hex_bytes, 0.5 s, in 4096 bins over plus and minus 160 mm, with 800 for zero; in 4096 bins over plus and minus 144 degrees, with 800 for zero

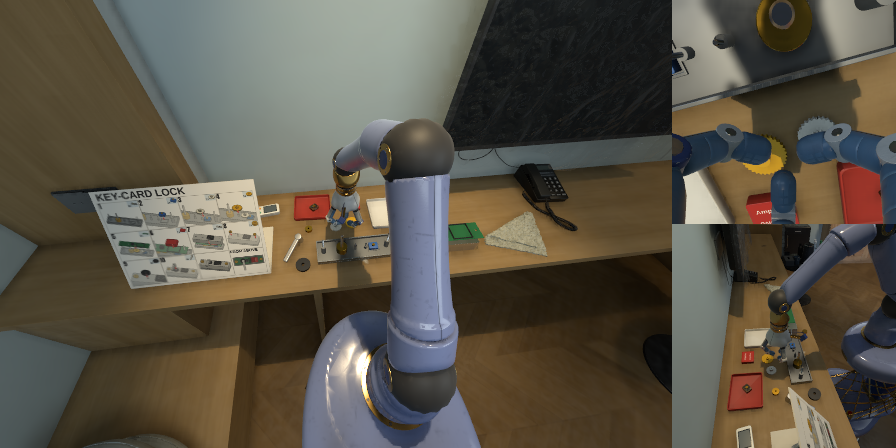R 31 640 527, 1 100 1, -78 0 62, 21, tips 0 -18 132, 16 9 133, -16 9 133. Camera 701, 0 78 63, 100 0 0

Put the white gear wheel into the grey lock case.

81F9B99A7803804843DB6800800800800800800800800800
